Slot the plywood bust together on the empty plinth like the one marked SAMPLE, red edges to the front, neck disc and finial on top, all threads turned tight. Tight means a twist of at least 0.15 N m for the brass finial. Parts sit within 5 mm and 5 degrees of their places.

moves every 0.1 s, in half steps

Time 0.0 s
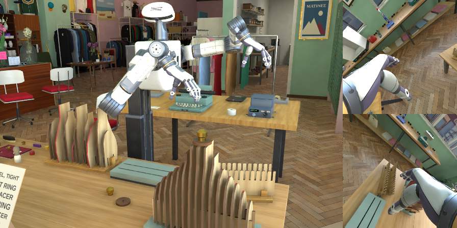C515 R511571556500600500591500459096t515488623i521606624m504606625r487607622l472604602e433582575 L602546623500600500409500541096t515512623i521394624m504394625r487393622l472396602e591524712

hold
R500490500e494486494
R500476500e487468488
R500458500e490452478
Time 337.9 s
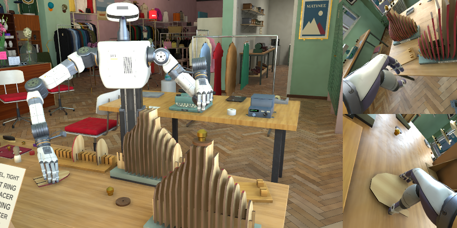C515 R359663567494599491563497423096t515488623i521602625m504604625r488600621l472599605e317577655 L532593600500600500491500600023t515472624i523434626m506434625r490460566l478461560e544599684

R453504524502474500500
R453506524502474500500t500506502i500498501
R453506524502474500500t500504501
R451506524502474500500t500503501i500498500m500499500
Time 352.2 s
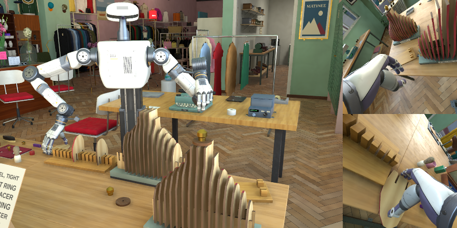C515 R337661653496599516452512413096t515483620i522611621m504612623r488612619l472609599e293565707 L532593600500600500491500600023t515472624i523434626m506434625r490460566l478461560e544599684

R513500531
R508502524
R506502513
hold
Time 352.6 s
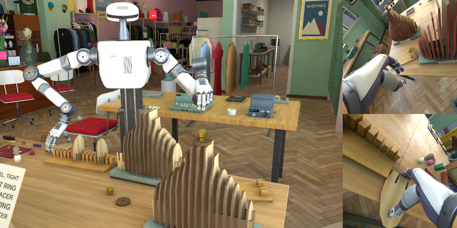C515 R339661658496599516452512413096t515483620i522611621m504612623r488612619l472609599e292565708 L532593600500600500491500600023t515472624i523434626m506434625r490460566l478461560e544599684

hold
hold
R497496495t500511504i499488504m500488503r500488503l500489507 L512500514500496500500
R494488489500498500500 L525498531500492500500
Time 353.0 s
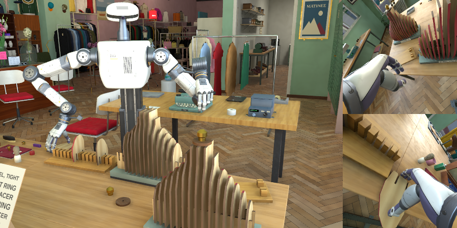C515 R339661658496599516452512413096t515487622i521605623m504606624r488606621l472603603e292565708 L533593602500600500489500599023t515472624i523434626m506434625r490460566l478461560e544600684

R491476482i500490503m500489502r500490502l501490506 L541498552500488500500
R490464476t500505501i500491501m500487500r500487500l501490504 L553496567500484500500e512496569
R486454467i500487500m500488500r500488500l500489503 L560496574500482500500e511494575
R483444460498498500500t500503500i500487500m500488500r500488500l500492502 L561496576500482500500e510490579
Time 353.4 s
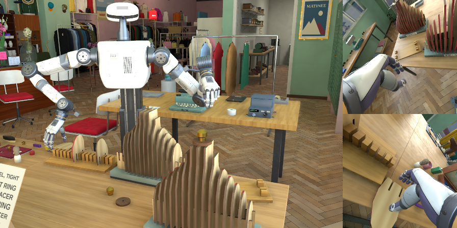C515 R336653652496599516453512413080t515495624i521590625m504590625r488590622l472588609e291560707 L544592615500600500478500598023t515472624i523434626m506434625r490460566l478461560e545600697

R478438451496494499500t500509500i500488500m500488500r500488500l500492501 L563496577500482500500e500494577
R476434443492488497500t500513500i500489500m500489500r500489500l500494500 L563496577500480498500e493496572
R471428436489484496500t500513500i500495500m500495500r500495500l500495500 L560496574502480500500e495490572
R470424431487480496500t500512500i500495500m500496500r500497500l500497500 L554496569502482500500e494490564
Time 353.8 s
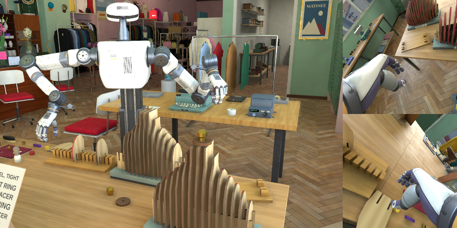C515 R331640640496599510461508408056t515509624i521579625m504579625r488579622l472581609e289550707 L556591630499600500465500594023t515472624i523434626m506434625r490460566l478461560e544599712

R470422429487478496500t500502500i500498500m500499500l500498500 L543496555502488500500
R472428432487478494500t500505500i500495500m500497500 L530498536500492498500
R476442445489482494500t500501500i500499500m500499500 L517500517
R485460463493488495500t500506500i500498500m500499500
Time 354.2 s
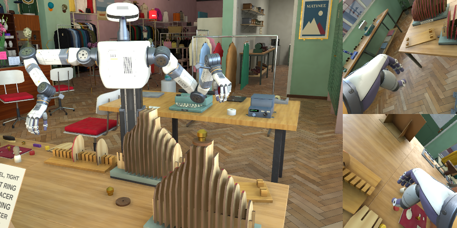C515 R326626628500600502474501403048t515513624i521576625m504577625r488578622l472580609e288539710 L562591637500600500460501592023t515472624i523434626m506434625r490460566l478461560e543599718

R491480480t500503500i500502500m500501500
Rt500504500i500499500m500499500
Rt500501500i500501500m500501500
Ri500501500
Rm500501500
Rt500499500i500502500
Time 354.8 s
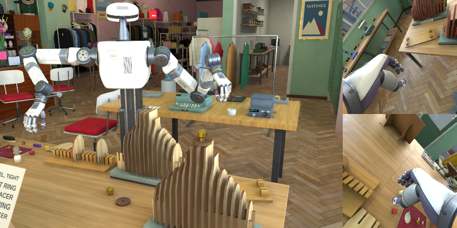C515 R326625626500600501475501403045t515517624i521577625m504577625r488578622l472580609e288537710 L562591637500600500461500592023t515472624i523434626m506434625r490460566l478461560e543599718

Rt500493501i501507501m500504501r500494498l500499500
Rt500483501i502519501m501514501r500477488l503484497
Rt500479500i502522500m502520501r501466468l506464482
Rt500480498i502520498m502517500r502471454l506462460
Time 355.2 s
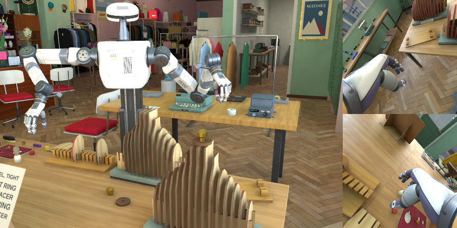C515 R326625626500600501475501403082t515499625i523598626m505594627r489548599l476551599e288537710 L562591637500600500461500592023t515472624i523434626m506434625r490460566l478461560e543599718

Rm501516499r502485462l504478456
Rt500492498r501496480l501494473
Rr501500495
Rr500500498l501500498
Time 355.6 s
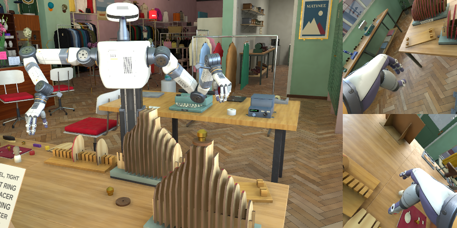C515 R326625626500600501475501403096t515488623i524606624m506606626r490540570l479538563e288537710 L562591637500600500461500592023t515472624i523434626m506434625r490460566l478461560e543599718

Rr500500498l501500498 B501502497
B503508487
Rr500500498l500500499 B506517472
B509526457
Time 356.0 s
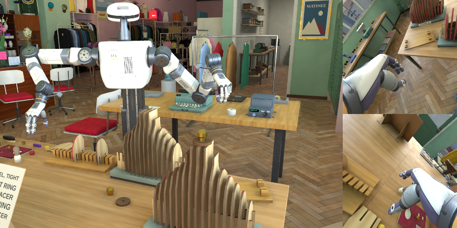C515 R325625630501600501470501404096t515488623i524606624m506606626r490539568l479538561e291537714 L561591628501600500465501594023t515472624i523434626m506434625r490460566l478461560e545599713

Rl500501499 B511535444
Rr500501499 B512542434
L502502500 B512548427
B510550424
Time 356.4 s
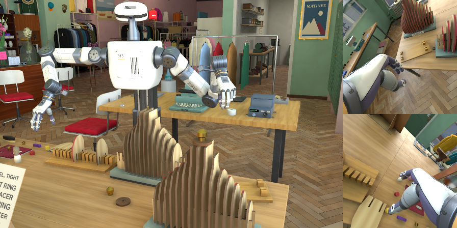C515 R327625645501600501453501412096t515488623i524606624m506606626r490540567l479539560e308537732 L559591598500600500484500599023t515472624i523434626m506434625r490460566l478461560e558599686

Rr500500499 B506549426
B503546430
B501540439
B500533449
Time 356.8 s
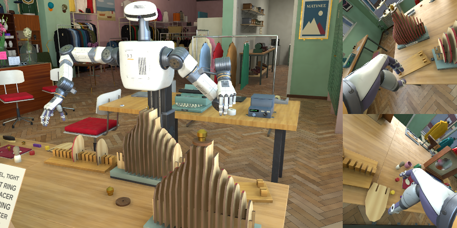C515 R334625662500600500437501423096t515488623i524606624m506606626r490540566l479539560e333537752 L553591572500600500503500600023t515472624i523434626m506434625r490460566l478461560e569599657

R498502500500500500500 B499523462
B498513479
hold
hold
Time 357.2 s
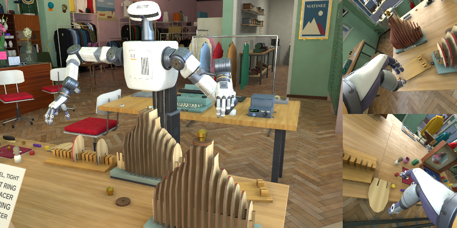C515 R337625668500600500433500426096t515488623i524606624m506606626r490540566l479539560e344537759 L550591566500600500508500600023t515472624i523434626m506434625r490460566l478461560e572599646

hold
hold
hold
hold
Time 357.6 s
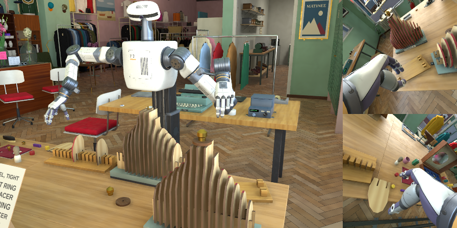C515 R337625667500600500433501426096t515488623i524606624m506606626r490540566l479539560e343537759 L550591566500600500508500600023t515472624i523434626m506434625r490460566l478461560e571599647

hold
hold
hold
hold
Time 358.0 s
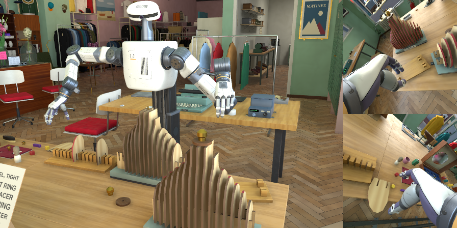C515 R337625667500600500433501426096t515488623i524606624m506606626r490540566l479539560e343537759 L550591566500600500508500600023t515472624i523434626m506434625r490460566l478461560e571599647

hold
R502500499
R505504496501498497500
R510506491503496495500
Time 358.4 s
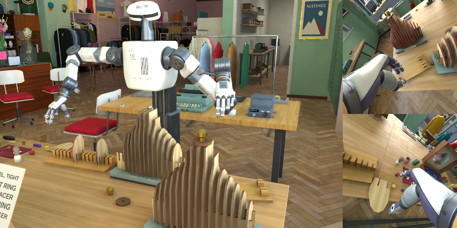C515 R337625667501600501433502425096t515488623i524606624m506606626r490540566l479539560e343538759 L550591566500600500508500600023t515472624i523434626m506434625r490460566l478461560e571599647

R514510485505494494500
R522512483506492492500
R529516478507488487500
R536518474507486483500e496548487
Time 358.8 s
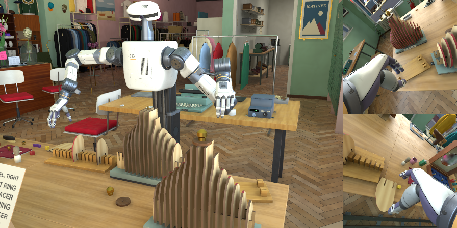C515 R342628663508600505439509421096t515488623i524606624m506606626r490540566l479539560e342544757 L550591566500600500508500600023t515472624i523434626m506434625r490460566l478461560e571599647

R545518471509484481500e497560484
R556518472509480476500e501570485
R564512469505476471500e508576485
R571508471502472466500e515582489
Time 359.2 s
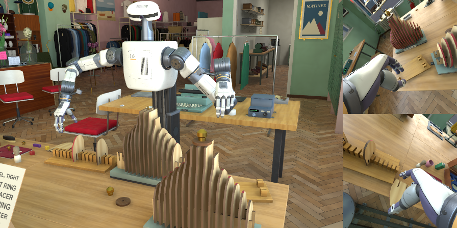C515 R355631658524596513454523414096t515488623i524606624m506606626r490540566l479539560e342557753 L550591566500600500508500600023t515472624i523434626m506434625r490460566l478461560e571599647

R577500471498470461500e522586491
R580492475491466457500e531590492
R579480477484464455500e541592496
R574470483474464452500e552594500
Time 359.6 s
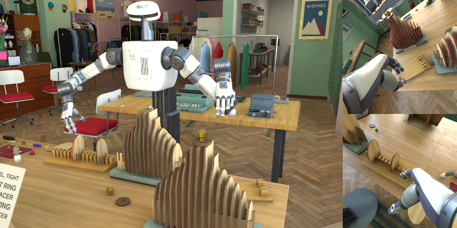C515 R371628653549586514483525405096t515488623i524606624m506606626r490540566l479539560e348575752 L550591566500600500508500600023t515472624i523434626m506434625r490460566l478461560e571599647

R567460487463464455500e563590507
R560458491450468461500e574584514
R549462497442474470500e581576523
R537470505437484480500e589566530
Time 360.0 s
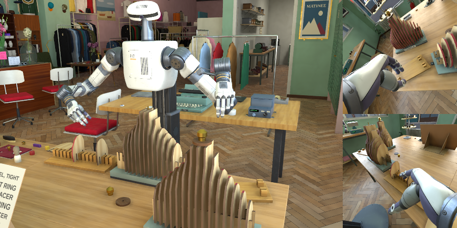C515 R383620651567574498506492401096t515488623i524606624m506606626r490540566l479539560e362592754 L550591566500600500508500600023t515472624i523434626m506434625r490460566l478461560e571599647

R525478511434496491500
R511484515435506502500
R497488522440516509500e609532545
R483490526445528513500e614520548
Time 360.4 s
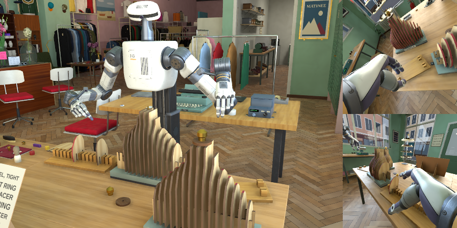C515 R384616653564567463501450413096t515488623i524606624m506606626r490540566l479539560e383601763 L550591566500600500508500600023t515472624i523434626m506434625r490460566l478461560e571599647

R469494535451540518500e621508550
R456500541461550523500e623498549
R443504552473558527500e624486547
R438508562486562530500e616474543
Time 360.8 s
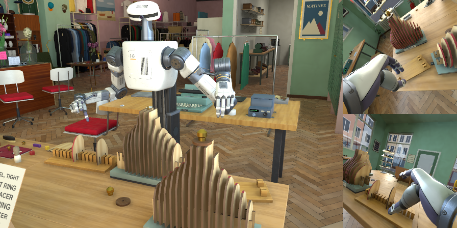C515 R373615661533562429484429431096t515488623i524606624m506606626r490540566l479539560e407601773 L550591566500600500508500600023t515472624i523434626m506434625r490460566l478461560e571599647

R437510572495560531500e609466539
R441512579503556529500e600462531
R447512584508550527500e589462524
R456510581512544524500e575462518
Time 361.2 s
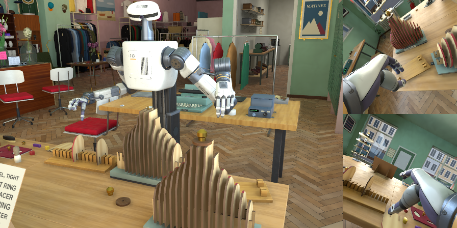C515 R360618677492566426473427438096t515488623i524606624m506606626r490540566l479539560e427594779 L550591566500600500508500600023t515472624i523434626m506434625r490460566l478461560e571599647

R463508575513538521500e563464514
R472506563514530517500e551468509
R478504551512522513500e539476504
R487502538509514510500e527484504
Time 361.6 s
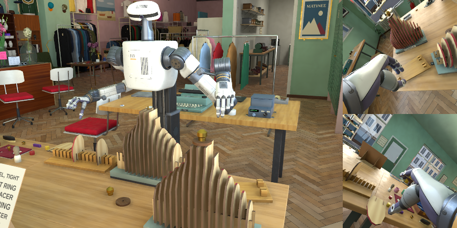C515 R354619690471570435469429437096t515488623i524606624m506606626r490540566l479539560e438587782 L550591566500600500508500600023t515472624i523434626m506434625r490460566l478461560e571599647

R494500521504508505500e513492502
Re506496500
hold
R499502498
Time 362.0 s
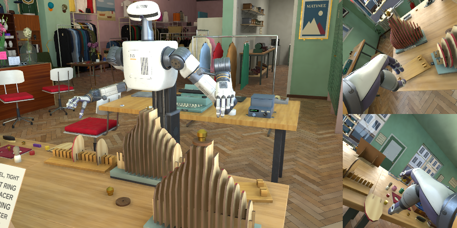C515 R354619692468571437468429437096t515488623i524606624m506606626r490540566l479539560e440586782 L550591566500600500508500600023t515472624i523434626m506434625r490460566l478461560e571599647

hold
Rt500504501i500498501m500498500
R501514504497500503500t500517502i500488501m500488500
R503532510491500505500
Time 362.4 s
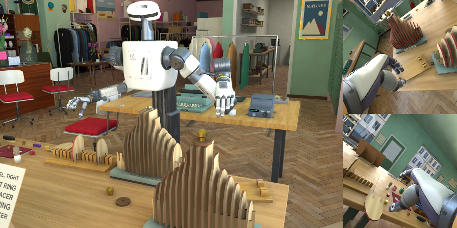C515 R353621692467569436469428438085t515498625i524597626m506599626r490540566l479539560e441587781 L550591566500600500508500600023t515472624i523434626m506434625r490460566l478461560e571599647

R506550513485500507500t500513501i500489500m500489500
R507558515482500510500t500510500i500490500m500489500
R509564514480500510500t500510500i500489500m500488500e518544446
R507564515482500508500t500510500i500489500m500488500e497528471
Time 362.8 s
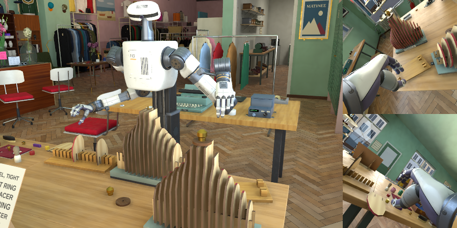C515 R355632694463558427474419448058t515511625i524584626m506584626r490540566l479539560e449598768 L550591566500600500508500600023t515472624i523434626m506434625r490460566l478461560e571599647

R505564515482498508500t500509500i500489500m500488500e486524481
R505564517482498510500t500509500i500488500m500488500e482530476
R507562515482500510500t500509500i500488500m500488500e481534468
R507562515482500510500t500509500i500494500m500494500e478536463
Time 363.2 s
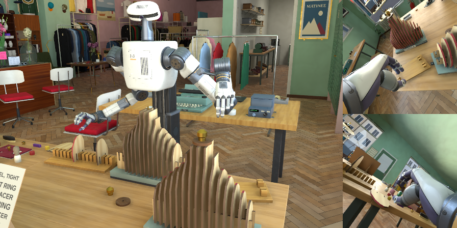C515 R356644697460546420480411459032t515522625i524569626m506570626r490540566l479539560e446603763 L550591566500600500508500600023t515472624i523434626m506434625r490460566l478461560e571599647

R503560510483500507500t500505500i500496500m500495500e473536462
R499562504485500507500t500503499i500497499m500497499l500500499e470540457
R496554495489500506500i500498500m500498500e470536459
R496544487492500502500
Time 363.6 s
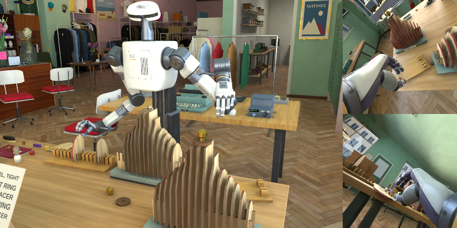C515 R356655698458535417485406468025t515527624i524566625m506566625r490540566l479539559e440611754 L550591566500600500508500600023t515472624i523434626m506434625r490460566l478461560e571599647

R493534483
R491530480500498500500
R489528478
R488526475500500500500
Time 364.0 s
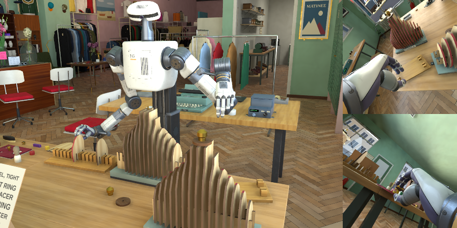C515 R354661694458534416485406469025t515527624i524567626m506567626r490540566l479539559e435615750 L550591566500600500508500600023t515472624i523434626m506434625r490460566l478461560e571599647

R488526476
R490524476
R493516483
hold
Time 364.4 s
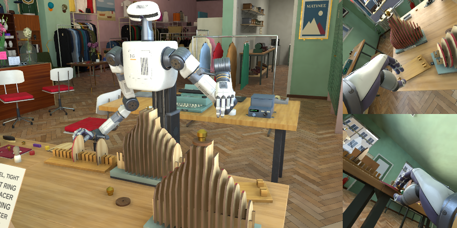C515 R352665689458534416485406469025t515527624i524567626m506567626r490540566l479539559e431618745 L550591566500600500508500600023t515472624i523434626m506434625r490460566l478461560e571599647

hold
hold
hold
R497500490
R492500482
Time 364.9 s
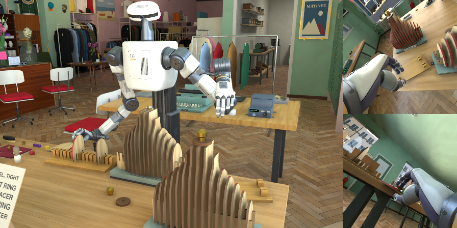C515 R352665688458534416485406469025t515527624i524567626m506567626r490540566l479539559e431618745 L550591566500600500508500600023t515472624i523434626m506434625r490460566l478461560e571599647

R490500474
R490500474500502500500
R489500472
R490500474
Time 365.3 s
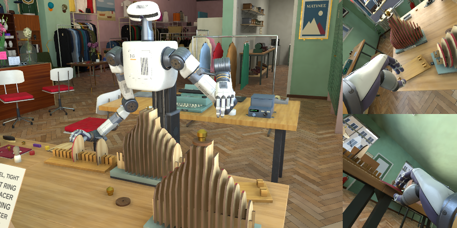C515 R349665683457534416484406469025t515527624i524567626m506567626r490540566l479539559e430619742 L550591566500600500508500600023t515472624i523434626m506434625r490460566l478461560e571599647

R490500476e491502492
R491500480e492502496
R494500487e495502497
R498500494e499502498
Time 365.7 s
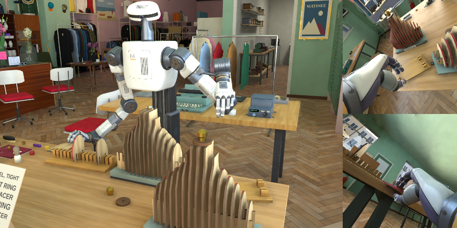C515 R348665680457534416484406469025t515527624i524567626m506567626r490540566l479539559e428620741 L550591566500600500508500600023t515472624i523434626m506434625r490460566l478461560e571599647

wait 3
Rt499502501i499498500m499497500
Rt500504500i498496499m499496498
Rt500505500m499496498
Rt501506500i499496499m499496499
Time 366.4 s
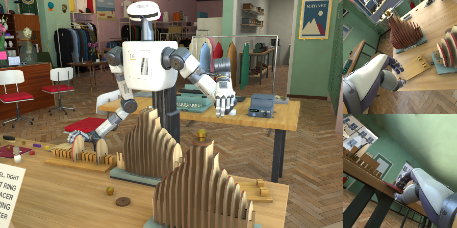C515 R348665679457534416484406469018t515530624i522563625m505563624r490540566l479539559e428620741 L550591566500600500508500600023t515472624i523434626m506434625r490460566l478461560e571599647

Rt501505500i500496499m499496499
Rt501506499i500496499m499496498
Rt501507499i500496499m500496498
Rt501506499i500496499m500496498
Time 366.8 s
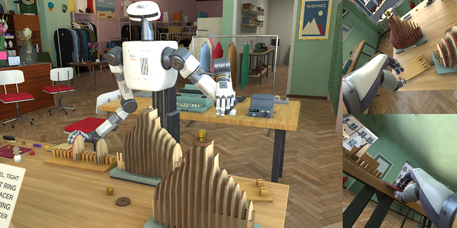C515 R348665679457534416484406469007t516537624i522559624m504558622r490540566l479539559e428620741 L550591566500600500508500600023t515472624i523434626m506434625r490460566l478461560e571599647

Rt501506499
Rt500507498i499496498m500496498
Rt500508498i499496499
Rt500508497m501496498
Ri500497499
R498496501501500497500
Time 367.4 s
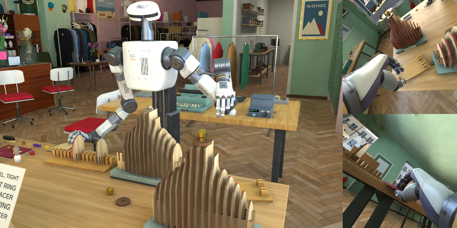C515 R348665679457534416484406469003t516539624i521557624m504557622r490540566l479539559e428620741 L550591566500600500508500600023t515472624i523434626m506434625r490460566l478461560e571599647

R497488499505500496500
R499474496509500495500
R498462494513500494500
R498452492517500493500
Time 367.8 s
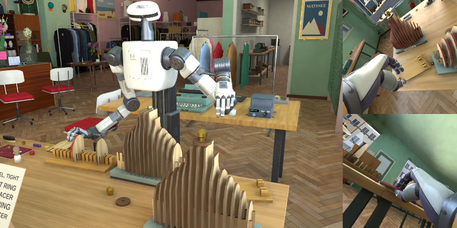C515 R348660679459542419481409463003t516539623i522557623m505557622r490540566l479539559e432618744 L550591566500600500508500600023t515472624i523434626m506434625r490460566l478461560e571599647

R495448491518502490500
R494446487518502490500e517474547
R491448484518500490500
R490450480518500490500
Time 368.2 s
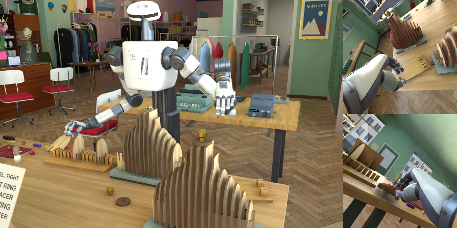C515 R346650676462555426474417451002t516540623i522557624m505557622r490540566l479539559e436613753 L550591566500600500508500600023t515472624i523434626m506434625r490460566l478461560e571599647

R486452477518500490500
R487452473518500492500
R485452471518498492500
R485450471517496493500
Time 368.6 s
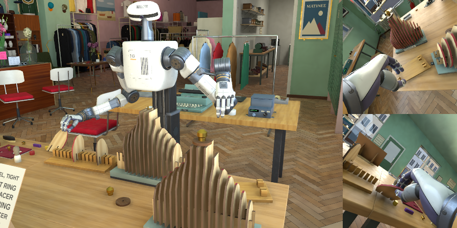C515 R343641671466567433470425441002t516540623i522558624m505557622r490540566l479539559e429608764 L550591566500600500508500600023t515472624i523434626m506434625r490460566l478461560e571599647

R483446472515490493500e391448574
R485440473511486494500e375436569
R485434473510480497500e368428559
R486432475508478498500e371424543
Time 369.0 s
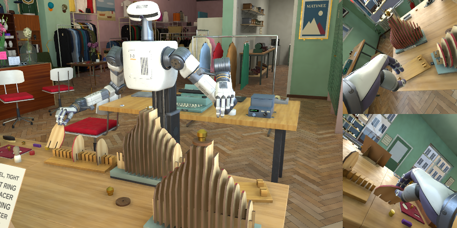C515 R341629666476573436475432432002t516540623i522558624m505557622r490540566l479539559e405595778 L550591566500600500508500600023t515472624i523434626m506434625r490460566l478461560e571599647

R487432473508476498500e376420527
R489436472508476498500e385418514
R490440469508474499500e391420501
R494452468508474499500
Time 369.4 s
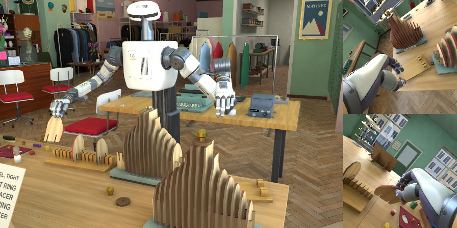C515 R339616660488577437486436424002t516540623i522558624m505557622r490540566l479539559e381579782 L550591566500600500508500600023t515472624i523434626m506434625r490460566l478461560e571599647

R499458465510474499500
R502466461510474499500
R506472460513474500500
R508476460513472500500
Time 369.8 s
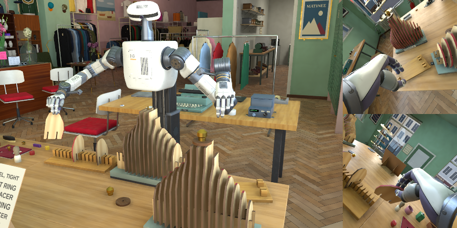C515 R340610652500582443501443418002t516540623i522558624m505557622r490540566l479539559e363566776 L550591566500600500508500600023t515472624i523434626m506434625r490460566l478461560e571599647

R509476457513472500500
R508478458511472501500e435450447
R509476457511472501500e438448442
R509480463511474501500e450458447
